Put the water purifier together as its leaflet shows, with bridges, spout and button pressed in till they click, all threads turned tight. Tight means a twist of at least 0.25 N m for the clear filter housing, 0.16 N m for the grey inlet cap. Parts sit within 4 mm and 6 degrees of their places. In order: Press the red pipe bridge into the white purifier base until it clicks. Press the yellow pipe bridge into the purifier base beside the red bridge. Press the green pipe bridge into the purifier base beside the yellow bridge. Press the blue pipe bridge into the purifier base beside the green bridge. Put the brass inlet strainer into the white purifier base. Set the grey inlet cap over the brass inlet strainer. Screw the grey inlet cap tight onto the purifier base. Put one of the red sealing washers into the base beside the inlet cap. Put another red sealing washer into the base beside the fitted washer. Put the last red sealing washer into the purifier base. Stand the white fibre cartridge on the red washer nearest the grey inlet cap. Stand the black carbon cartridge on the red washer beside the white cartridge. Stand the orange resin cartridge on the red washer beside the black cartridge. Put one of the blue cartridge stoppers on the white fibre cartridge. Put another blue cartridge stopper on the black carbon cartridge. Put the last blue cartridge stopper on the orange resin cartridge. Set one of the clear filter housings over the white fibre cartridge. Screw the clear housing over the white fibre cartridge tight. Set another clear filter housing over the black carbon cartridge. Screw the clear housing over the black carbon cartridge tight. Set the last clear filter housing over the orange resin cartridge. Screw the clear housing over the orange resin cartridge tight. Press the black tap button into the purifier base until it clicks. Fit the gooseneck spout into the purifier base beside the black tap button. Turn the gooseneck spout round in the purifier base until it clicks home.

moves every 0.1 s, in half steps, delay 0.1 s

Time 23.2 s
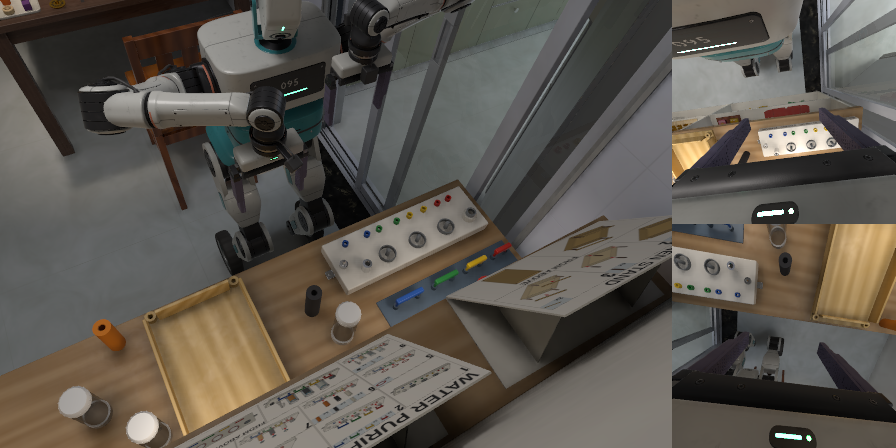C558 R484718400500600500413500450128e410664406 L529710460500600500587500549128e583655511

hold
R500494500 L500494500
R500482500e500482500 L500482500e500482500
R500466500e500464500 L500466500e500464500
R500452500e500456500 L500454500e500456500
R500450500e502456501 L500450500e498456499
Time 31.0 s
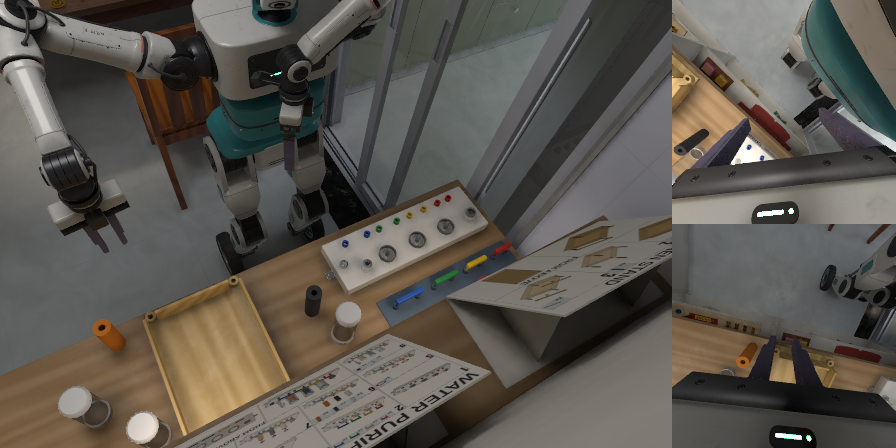C558 R399738375500600501582500558030e366648439 L492737452500600500507500600128e546628484

hold
hold
hold
B500500504
B501500510
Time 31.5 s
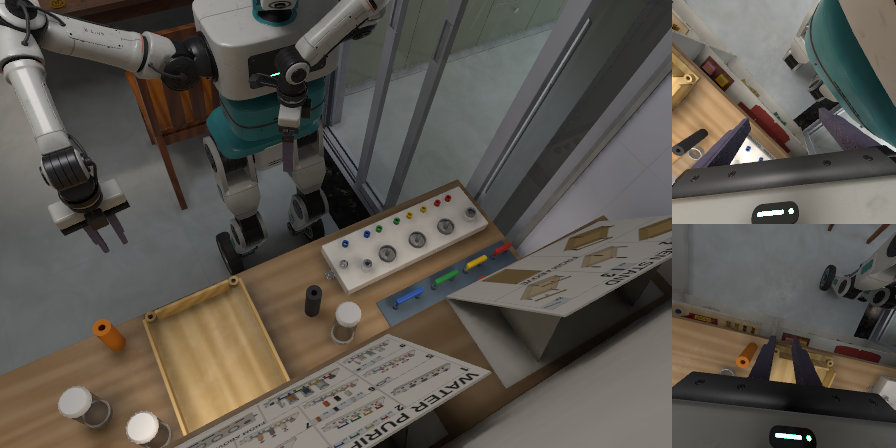C558 R399738375500600501582500558030e366648439 L491738452500600500505500600128e545628484

B502500517
B503500524
R501500498 B503500532
B503500538
L502500501 B504500544
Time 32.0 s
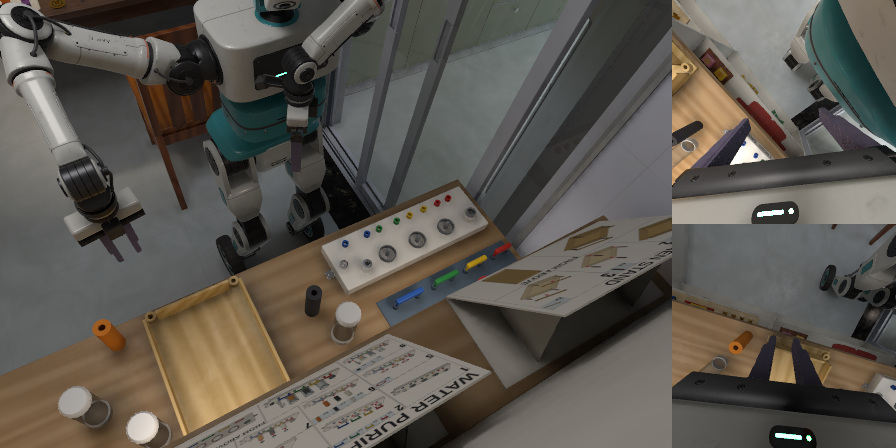C558 R410738369500600501577500564030e372648430 L496738453500600500498500600128e547628489

R502500501 B505500550
L503500500500498500500 B505500556
B506501561
B506501566
R503500500 B507500570
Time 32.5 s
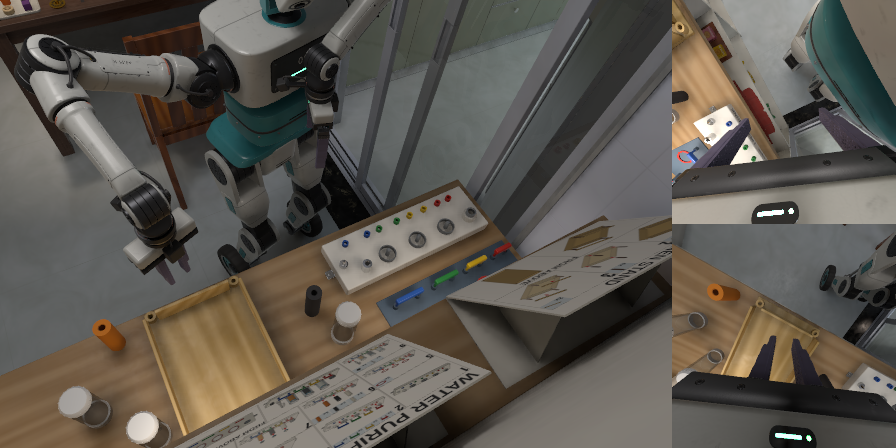C558 R440738358500600501563499578030e392648410 L509738457500600500478500597128e551628503

B507500574
B507501577
R500500500 B507501579
B508500581
B508500582
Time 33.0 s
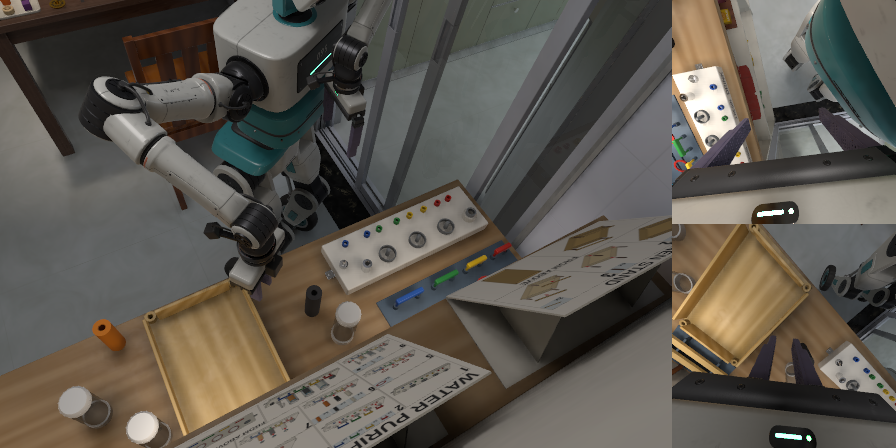C558 R487738353500600501538500592030e425648389 L524738467500600500451500587128e552628523

B508501583
B508501584
R502498501498498499500 B508501583
B508500582
B508500580
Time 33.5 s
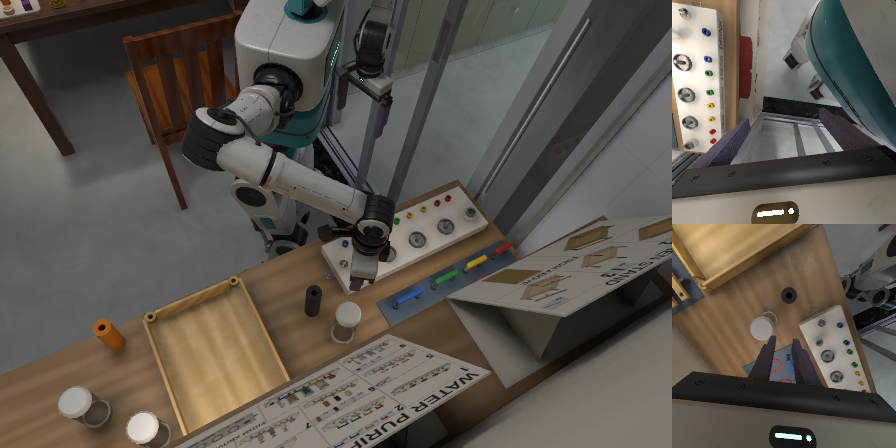C558 R538738362499600500507500600030e468648377 L538738483500600500426500567128e547628544

B507501577
B507501574
B507500571
R498500499 B506500567
B506501562
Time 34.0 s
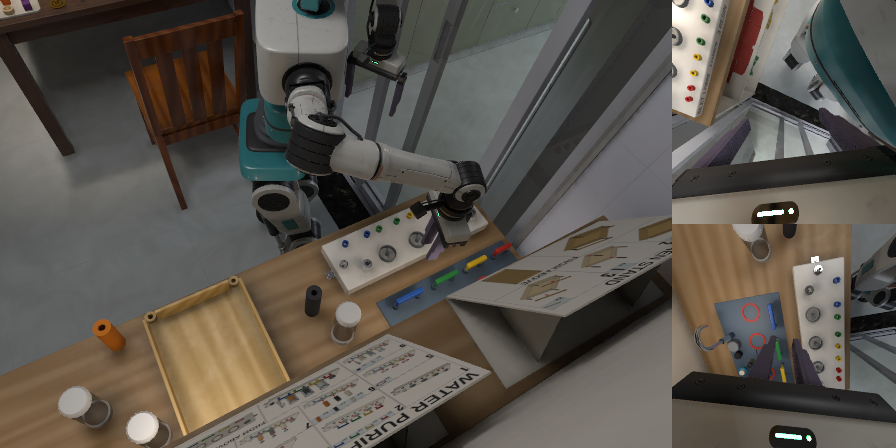C558 R580737385500600500477500597030e509648379 L545738500500600500410500543128e536628562

B505501557
B505500552
B504500546
L500500497 B504500540
R498500499 B503500533
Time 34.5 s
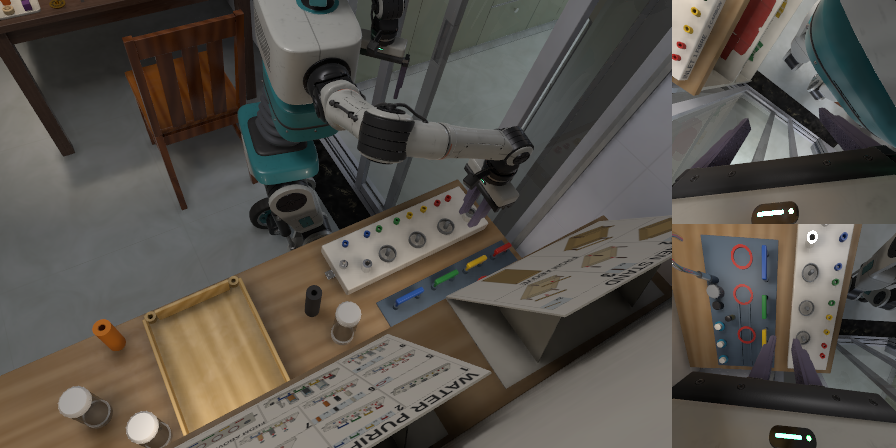C558 R605738408500600500457500590030e537648388 L547738513500600500403500523128e525628572

B503500526
B502500519
B501500512
R498500499500502500500 B500500505
hold
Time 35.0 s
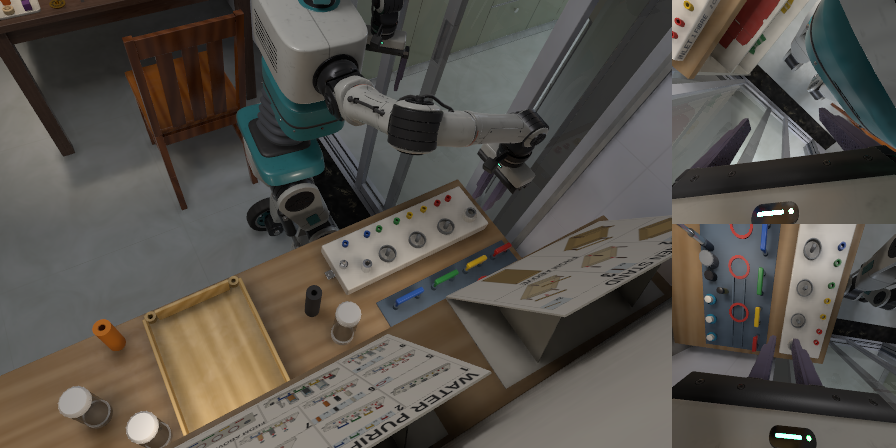C558 R615738420500600500449500586030e548648393 L547738519500600500401500514128e519628575

hold
hold
hold
R511514496
R525530492
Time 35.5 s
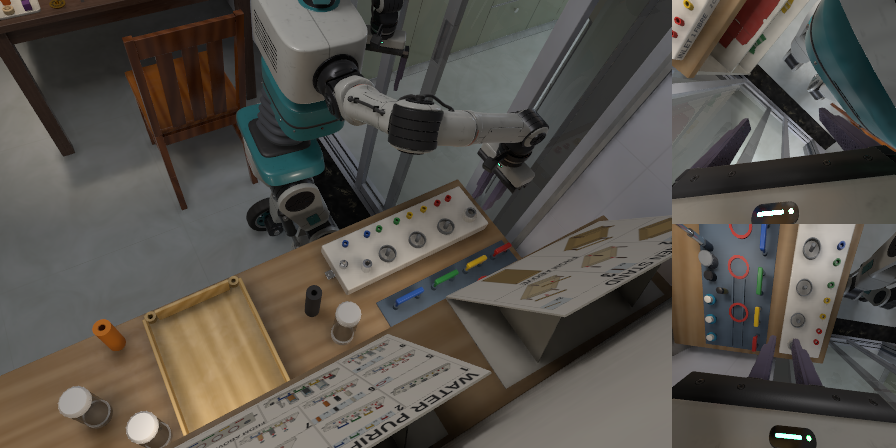C558 R615738420500600500450500587030e548648393 L547738519500600500401500514128e519628575

R539548489
R548560484
R555568482
R558570481
R561572481
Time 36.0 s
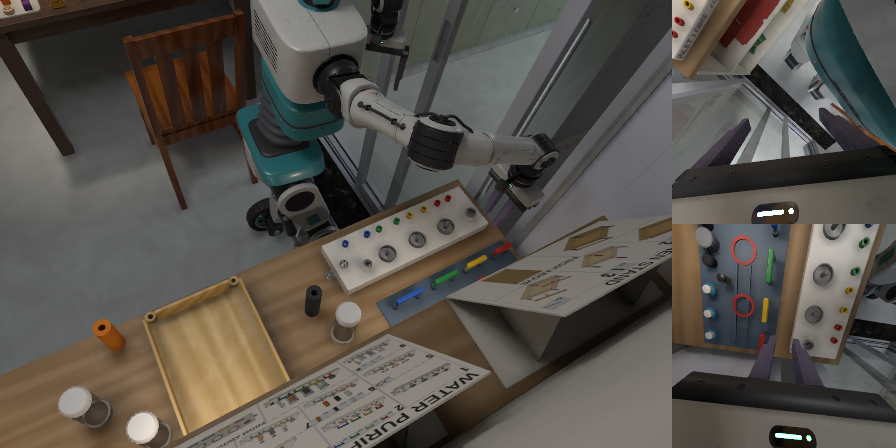C558 R627753416499600500450499587030e560657393 L547738519500600500401500514128e519628575

R560570483500502497500
R557566483
R551558483
R540546490
R528530495
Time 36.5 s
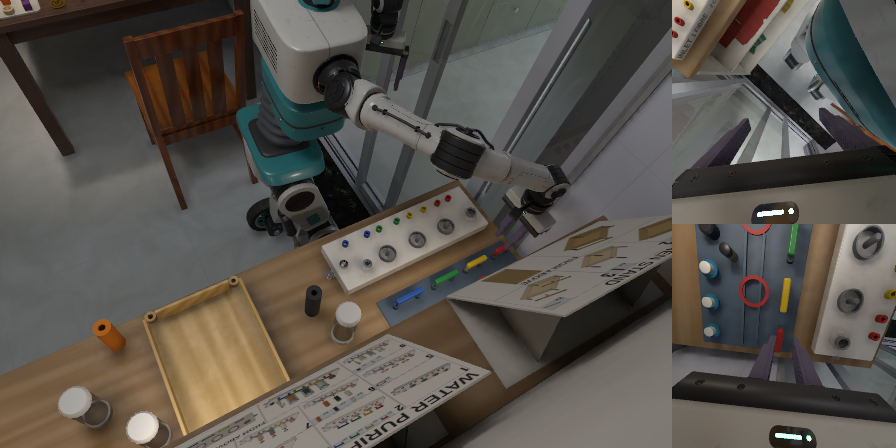C558 R641771411499600500451500587030e574669398 L547738519500600500401500514128e519628575

R515514497
hold
hold
hold
R500520500
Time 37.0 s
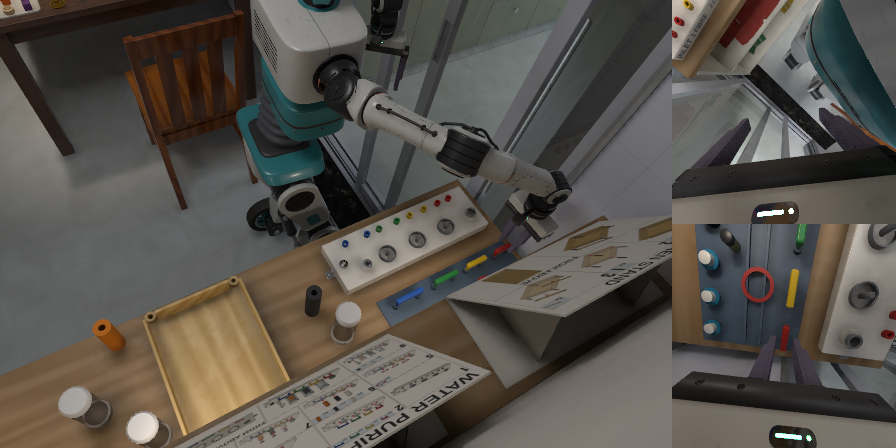C558 R644773410500600500451500587030e578671401 L547738519500600500401500514128e519628575

R499540502
R499544502
R499538502
R499522502
R500508500
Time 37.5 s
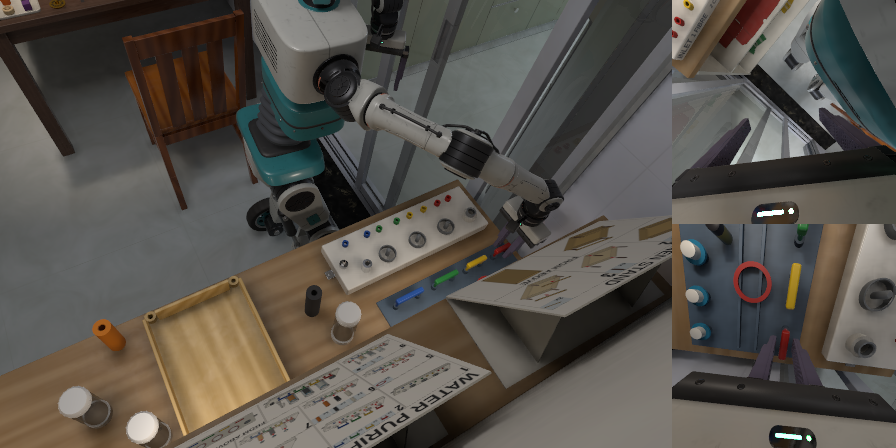C558 R644783411500600500451500587030e581674403 L547738519500600500401500514128e519628575

hold
R500500500500500500470
hold
hold
hold
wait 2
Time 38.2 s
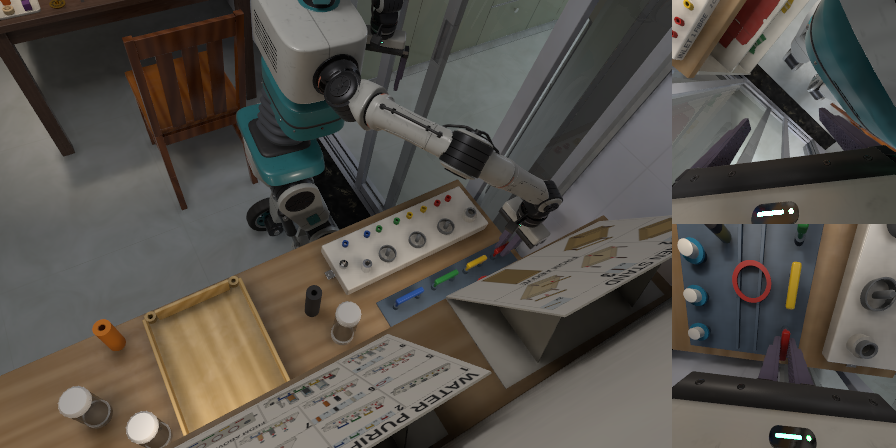C558 R644783411500600500451500587013e581675403 L547738519500600500401500514128e519628575

hold
hold
R500482500
R497462503
R489448519
R477444539
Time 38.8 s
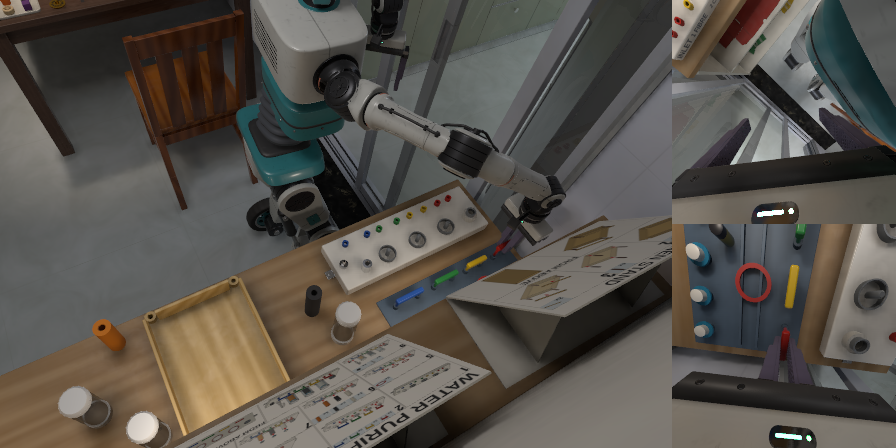C558 R643778411500600500451500587013e579673402 L547738519500600500401500514128e519628575

R470440553
R465438562
R460440565
R454446566
R446462567
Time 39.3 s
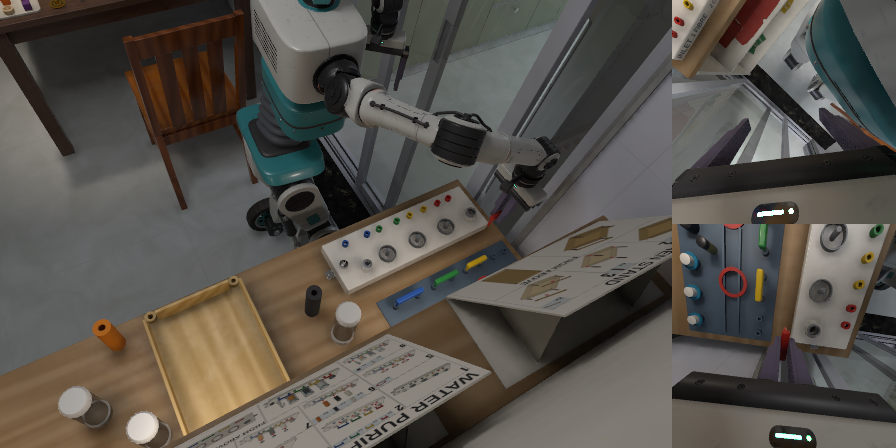C558 R634761427501600499451501587013e573662400 L547738519500600500401500514128e519628575

R434480565
R426504558
R424522551
R425530544
R432528539
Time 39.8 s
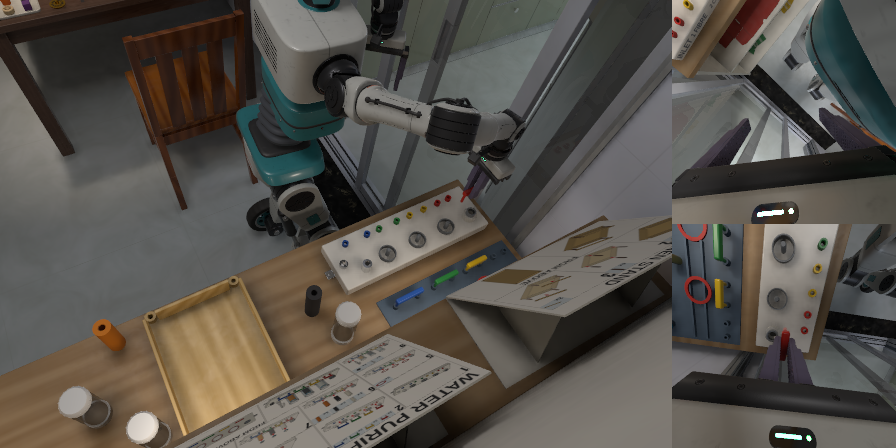C558 R615761443501600499451501587013e568654400 L547738519500600500401500514128e519628575

R447522531502502501500
R463516521
R481508510502500501500
hold
hold
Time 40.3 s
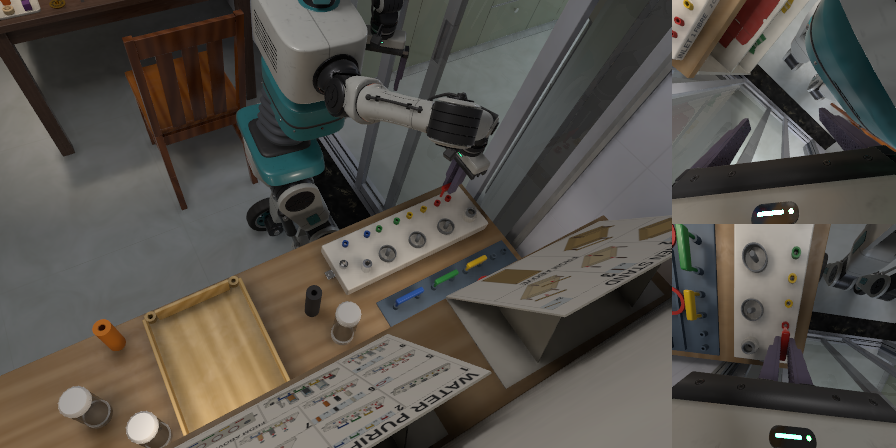C558 R605765449500600500451500587013e568653402 L547738519500600500401500514128e519628575

hold
R502518501
R502534501
R502540501
R502536501
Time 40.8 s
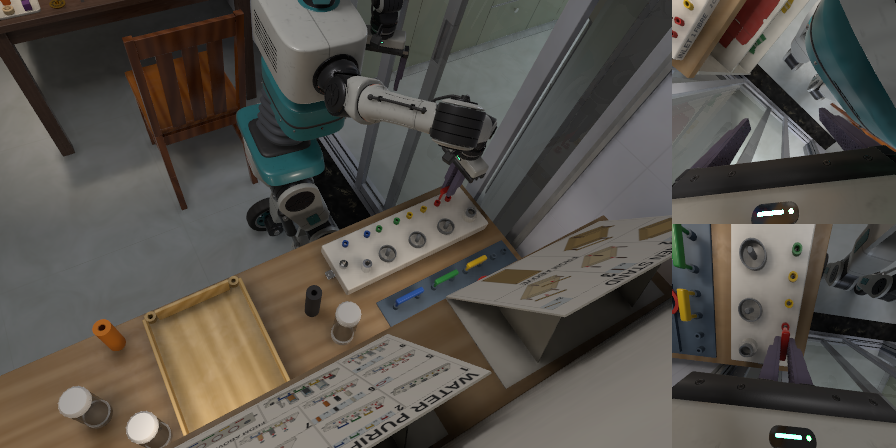C558 R605770449500600500451500587013e570654402 L547738519500600500401500514128e519628575

R502532501
R500528500
R502528501
R502528501
R502530501
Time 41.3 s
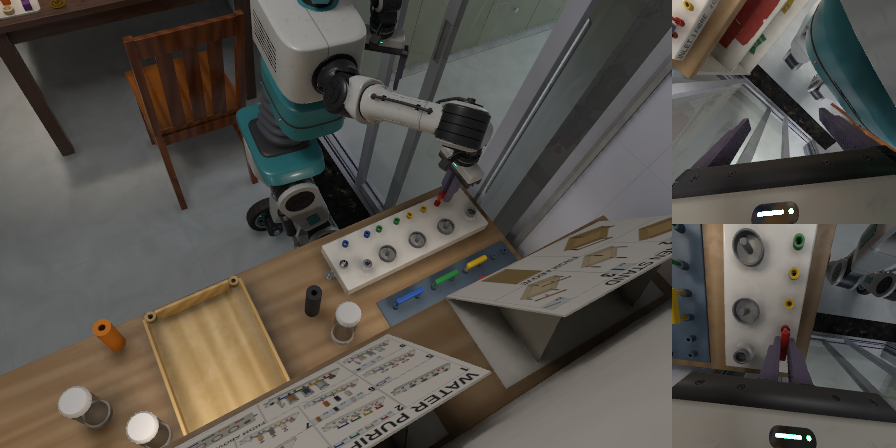C558 R605775449500600500451500587013e574657404 L546737519501600500401501514128e519628575

R500528500
R503518500
R503506500
R502500501
R502494501
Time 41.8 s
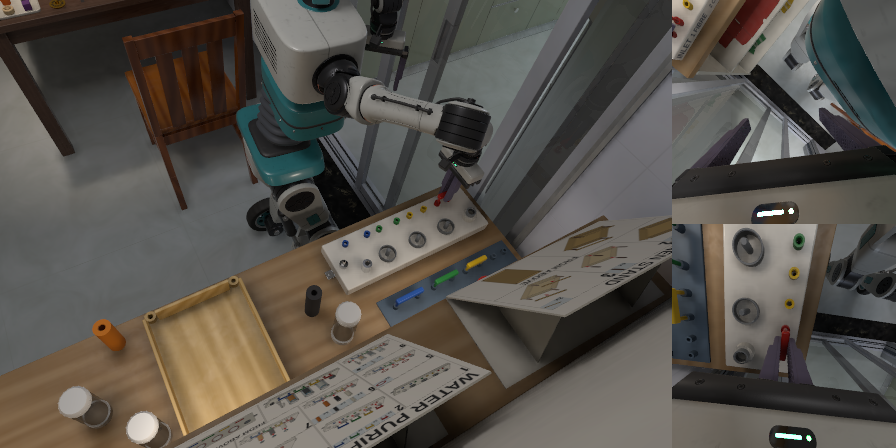C558 R605775449500600500451500587013e574657404 L546738519500600500401500514128e519628575

hold
hold
R503496503500500500510
R503500503
hold
hold
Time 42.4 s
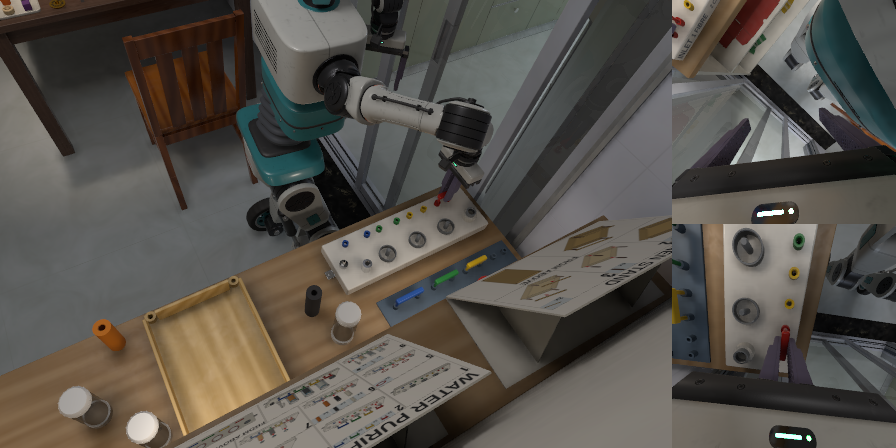C558 R605775449500600500451500587013e574657404 L547737519500600500401500514128e519628575

hold
hold
hold
hold
R498480499
R500462494500500500507
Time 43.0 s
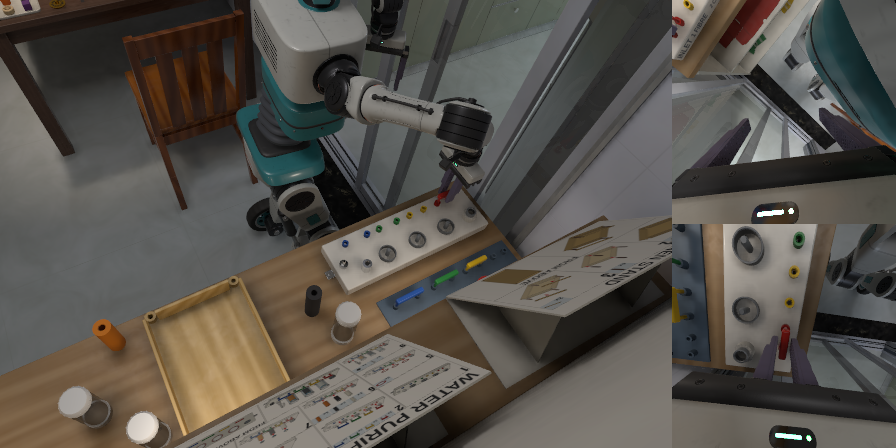C558 R605775449500600500451500587023e574657404 L547738519500600500401500514128e519628575

R505460473
R510468445
R514482420e452496467
R517494404
R522500400
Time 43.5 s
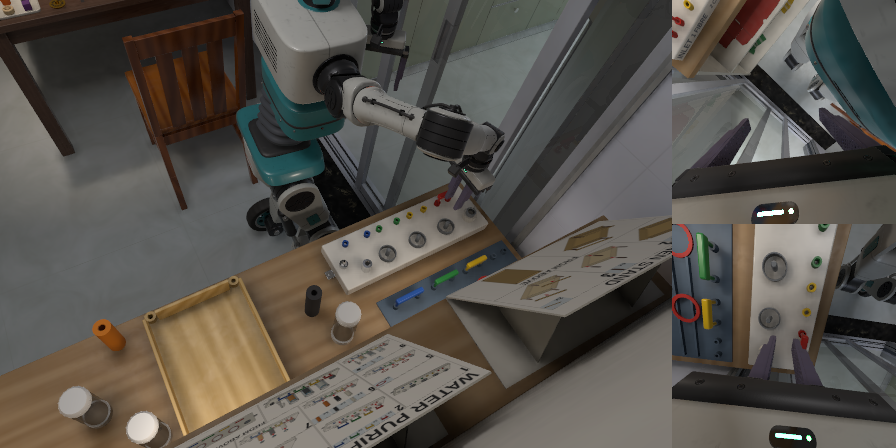C558 R608767436500600501451500587030e563655397 L547738519500600500401500514128e519628575

R528506403497498500500
R537514405
R543520407
R543522416
R542522423
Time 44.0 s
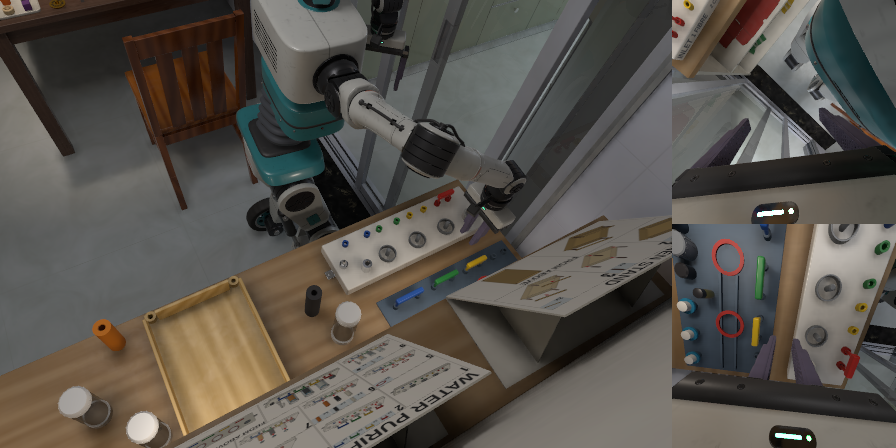C558 R617770410500600500450500587030e558660390 L547738519500600500401500514128e519628576

R532518441
R523512461
R511506481
hold
R500500500500498500500
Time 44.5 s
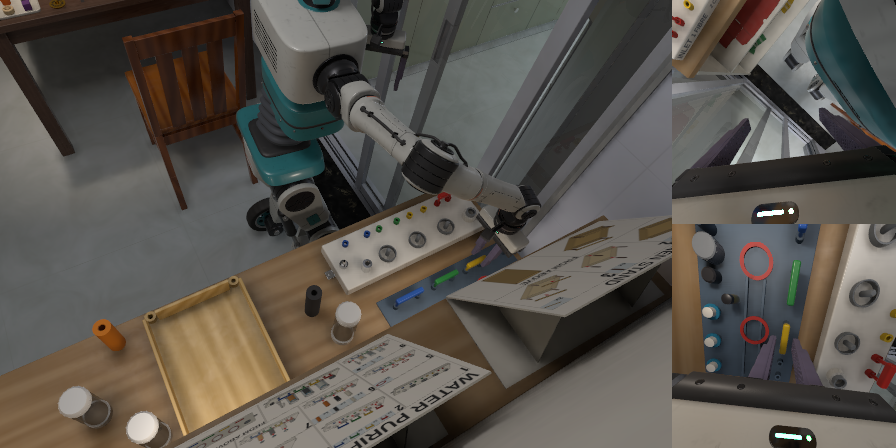C558 R623774398500600500450500587030e559668388 L547738519500600500401500514128e519628575

hold
hold
R503518503
R503538505
R502546504
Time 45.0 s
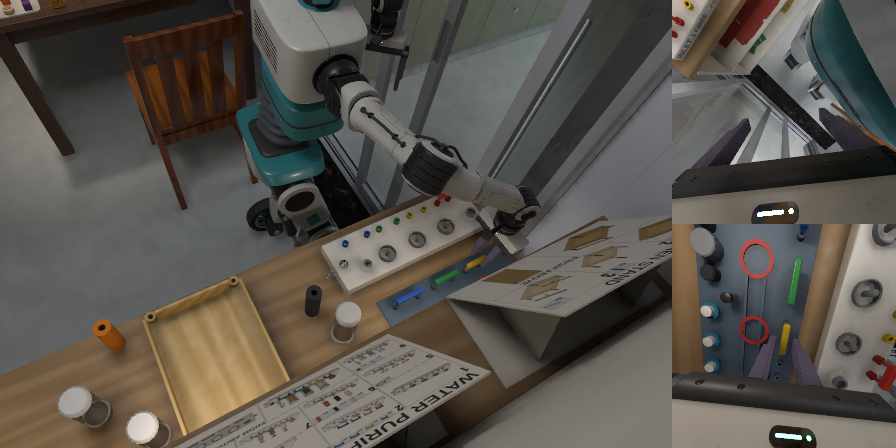C558 R623776399500600500450500586030e560669388 L547738519500600500401500514128e519628575

R502538501
R500522500
hold
hold
R500500500500500500470
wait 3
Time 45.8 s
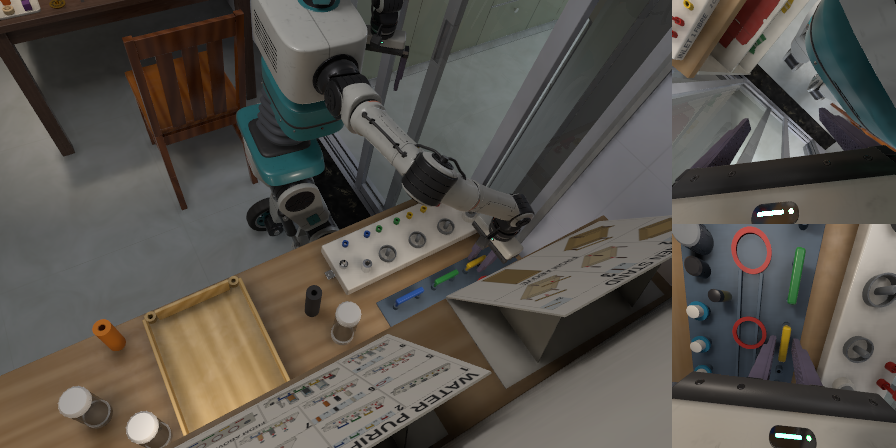C558 R624783399500600500450500586030e561676387 L547738519500600500401500514128e519628575

hold
hold
hold
hold
R500484500
R500464503500502500500
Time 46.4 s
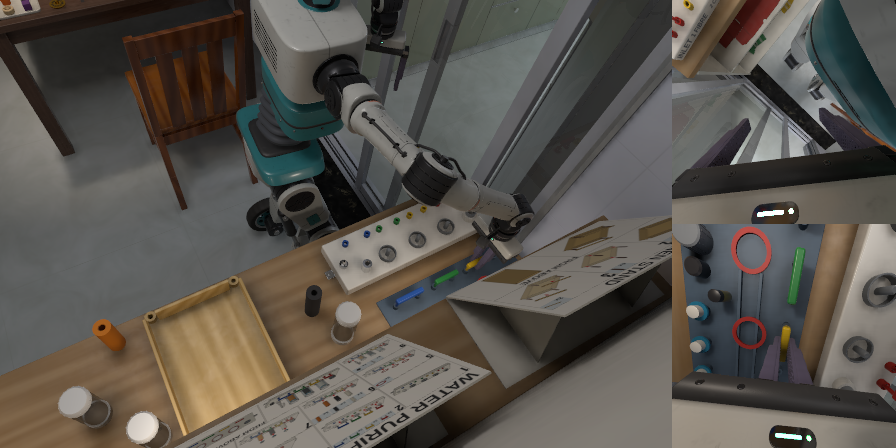C558 R624783399500600500450500586013e561676387 L547738519500600500401500514128e519628575

R504446511500506500500
R508438525500508500500
R513430537500512500500
R515426544500516500500e503462515
R513428543500516500500e506462518
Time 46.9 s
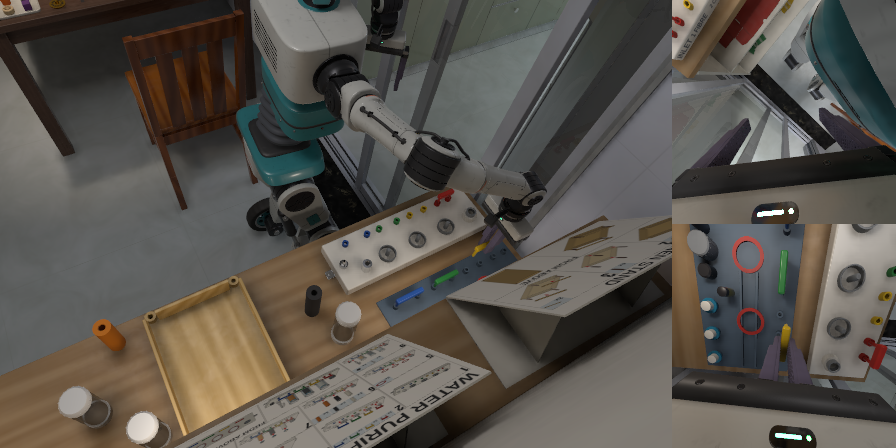C558 R626766405500600500457501590013e560667389 L547738519500600500401500514128e519628575

R511436539502514501500
R511452530502510501500
R509468521500506500500
R505484510500504500500
hold
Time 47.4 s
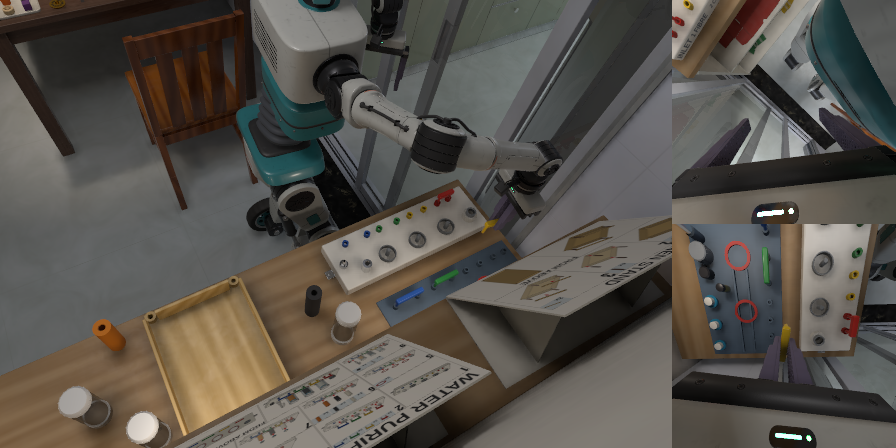C558 R629753414500600499466501594013e561659393 L547738519500600500401500514128e519628575

hold
hold
R500500500
B497500502
B490500506
B479500513
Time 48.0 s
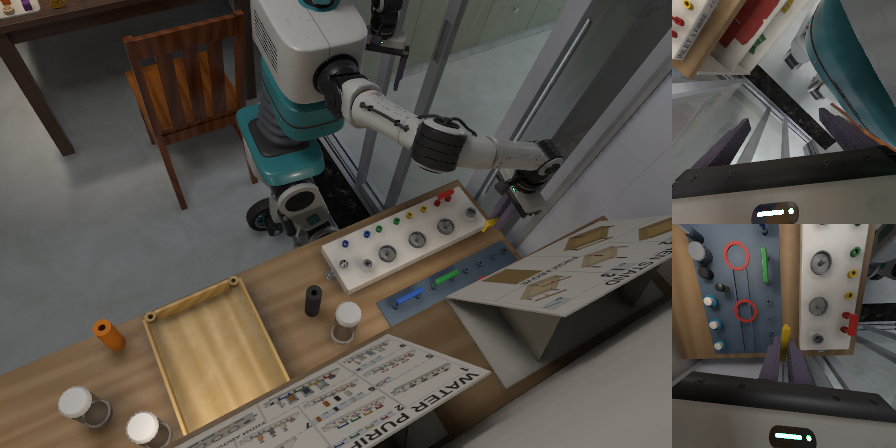C558 R629753414500600500466500594013e561659393 L546738519500600500401500514128e519628575

B467499521
R497498500 B456499528
B448499533
B443498536
B438497539
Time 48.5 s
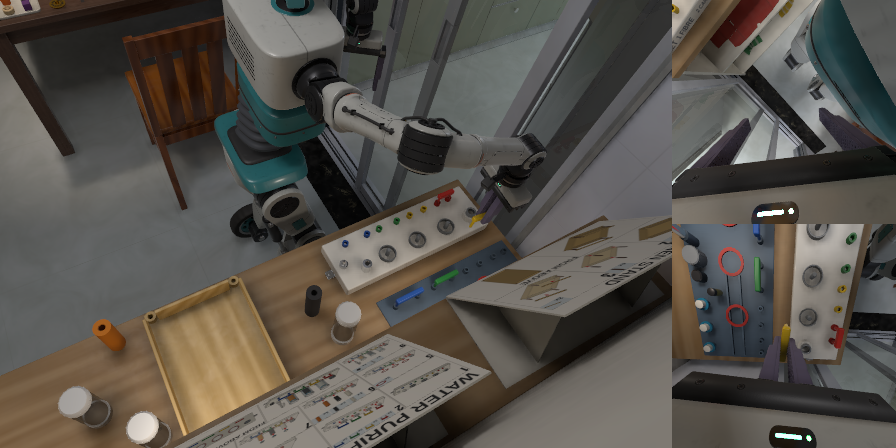C558 R618753418500600500458500591013e553659391 L528738515500600500400500505128e496628569

R500500500501500498500 L500500500 B435497541
B435498542
B437498541
B441498539
B446498535
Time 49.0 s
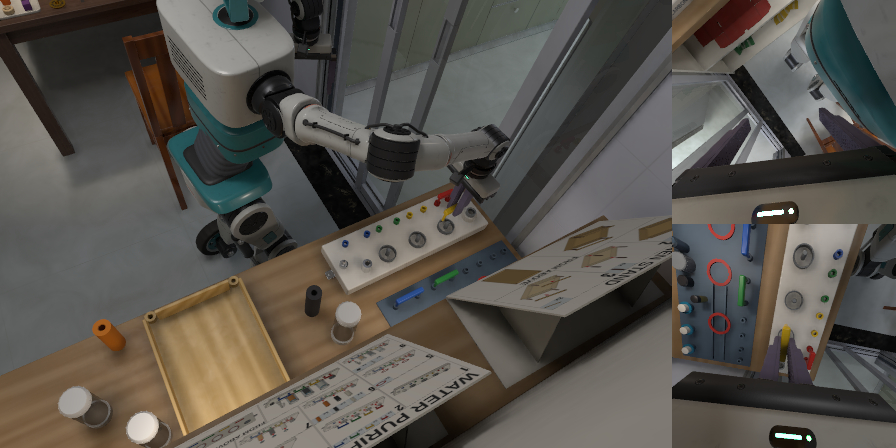C558 R599752422500600500445500583013e539659385 L494738505500600500401500490128e455628553

B453498530
B462499524
B472500518
R501502498 B483500511
hold
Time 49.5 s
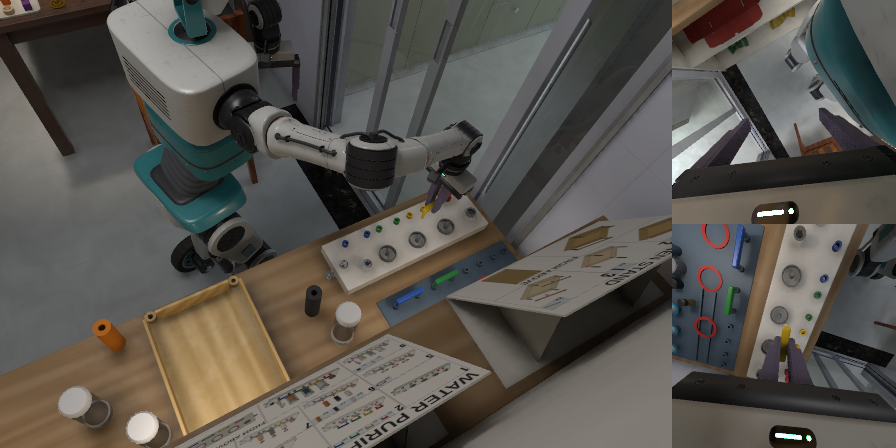C558 R586752423501600500436500577013e530659381 L473737494501600500402501479128e428628538

L503500500
hold
hold
hold
hold
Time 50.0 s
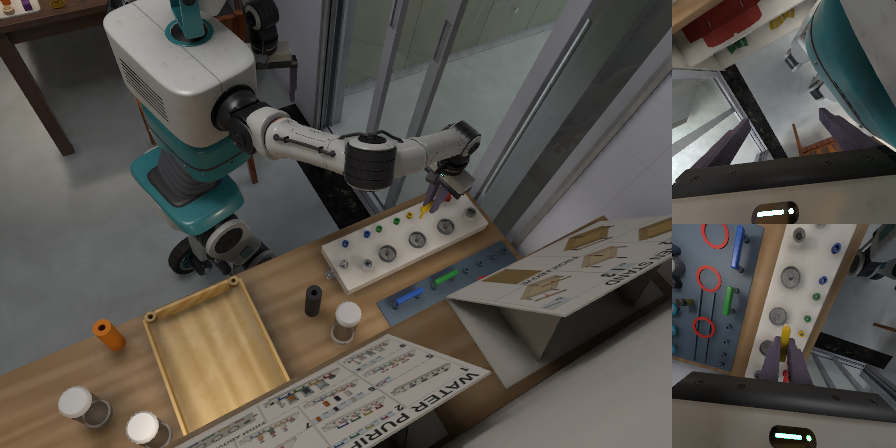C558 R585753423500600500436500577013e530659380 L472738494500600500402500479128e427628537

R502500501
hold
hold
R499502502
R499512510500504500500
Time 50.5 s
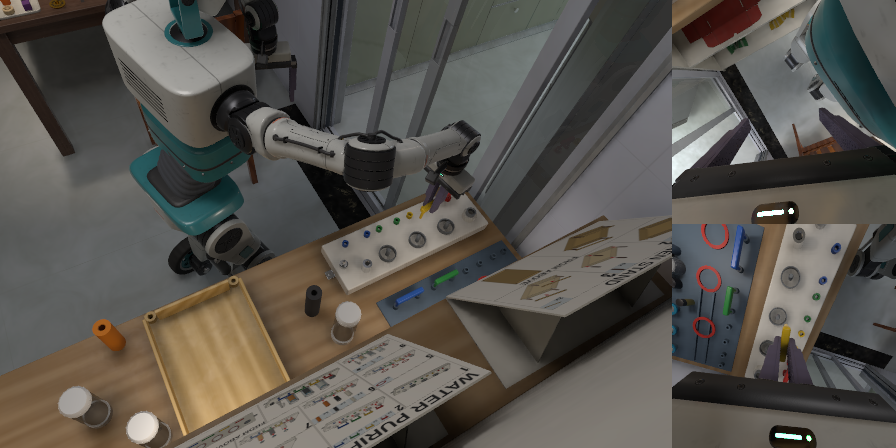C558 R585753423500600500436500577013e530659380 L472737493500600500402500479128e427628537

R500524521500508500500
R500538534500512500500
R498548543500514500500
R498552546500516500500
R500548543501516498500
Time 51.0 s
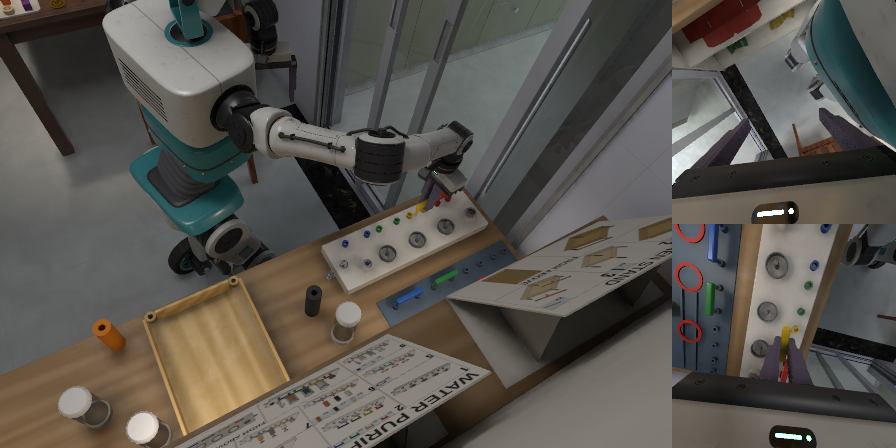C558 R585762431500600499444501583013e534661385 L472737493500600500402500479128e427628537

R500536534503512500500
R500524524503508500500
R501512511
hold
R500500500500500500500
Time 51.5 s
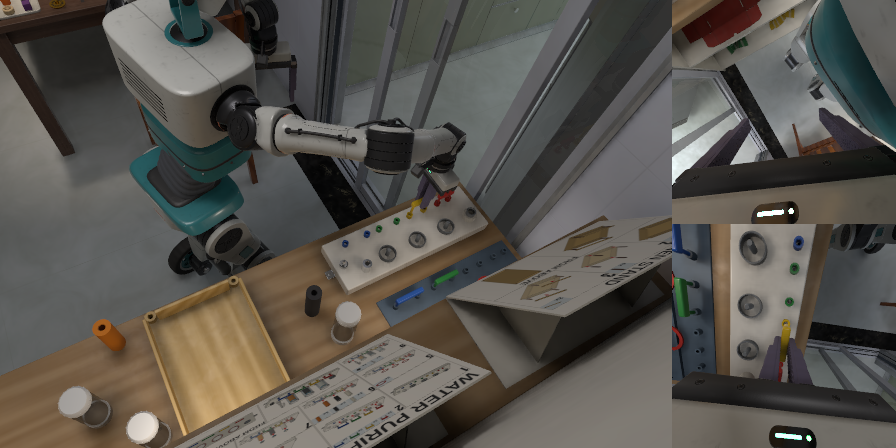C558 R585769438500600500451500587013e539663393 L472738493500600500402500479128e427628537

hold
hold
R500512500
R500526500
R500532500
R500530500
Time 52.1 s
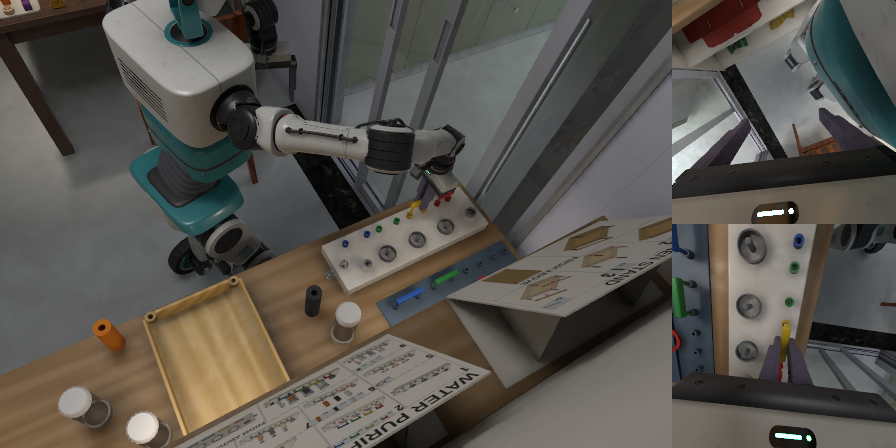C558 R585772438500600500451500587013e540664394 L472737493500600500402500479128e427628537

R500528500
R500528500
R500530500
R500528500
R500518500
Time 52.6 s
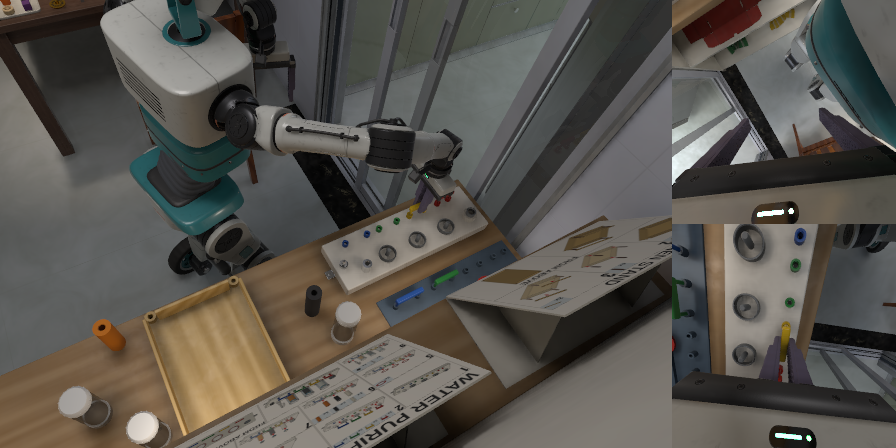C558 R585775438500600500451500587013e541665395 L471737493501600500402501479128e427628537

R500506500
R500500500
R502494501
hold
hold
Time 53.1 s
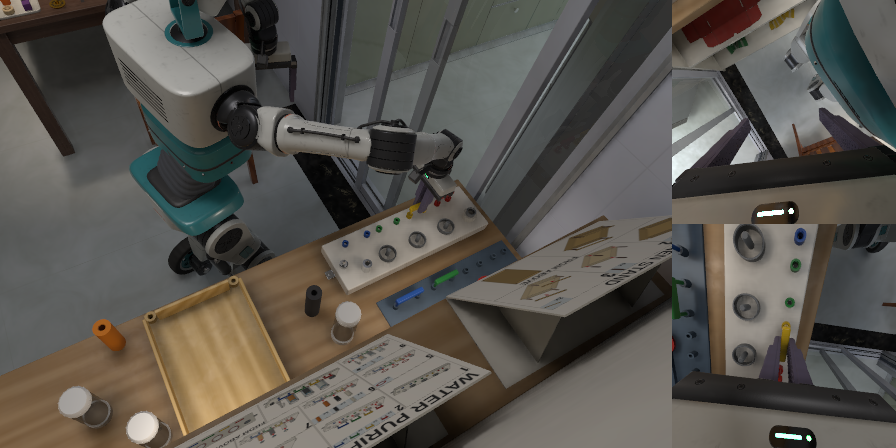C558 R585775438500600500451500587013e541665395 L472738494500600500402500479128e427628537

R500496503500500500510
R500498503
hold
hold
hold
hold
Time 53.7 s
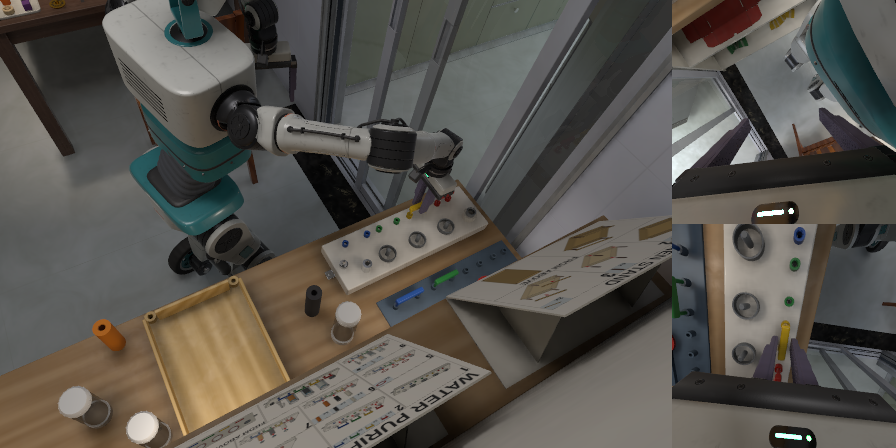C558 R585775438500600500451500587023e541665395 L472737493500600500402500479128e427628537

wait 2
R500480500
R501462493500500500507
R503460469
R504472437
R506484416
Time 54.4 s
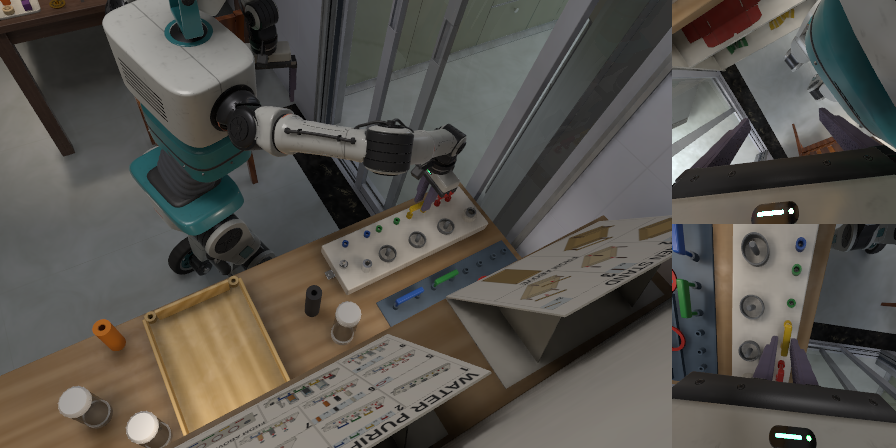C558 R585769435500600500451500587023e538663391 L472738494500600500402500479128e427628537

R508496404
R514502398
R521506399
R531514403
R538520406
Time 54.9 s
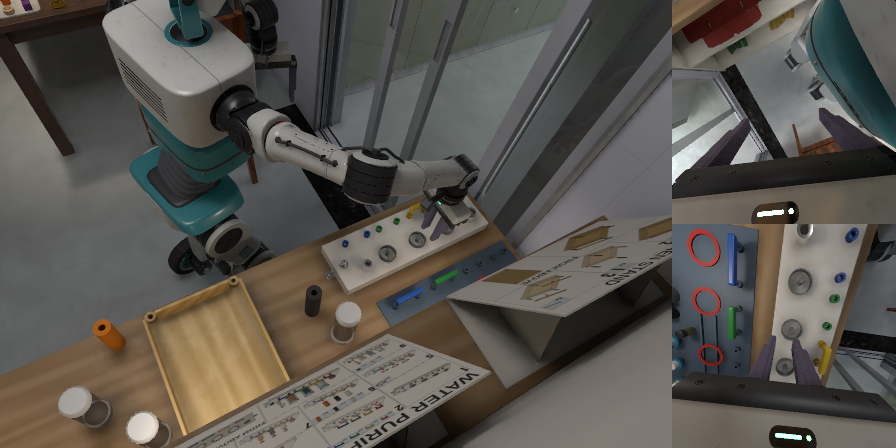C558 R589767410500600501451499587030e530666377 L472737493500600500402500479128e427628537

R543524413
R544524422
R534520439
R524512460
R513504482
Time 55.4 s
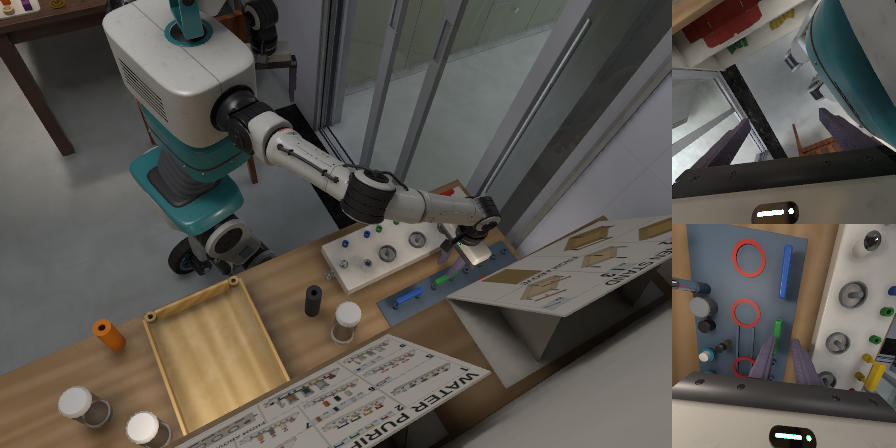C558 R599773388499600500451499587030e531677374 L472737493500600500402500479128e427628537

hold
R500500500
hold
R500502500
R502518501
